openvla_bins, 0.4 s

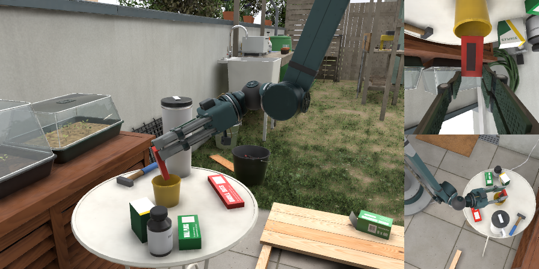R -107 26 848, -86 46 -21, 34 21 -92, 47. Camera 1118, 0 -95 -31

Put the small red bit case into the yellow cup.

131 161 139 128 128 130 66
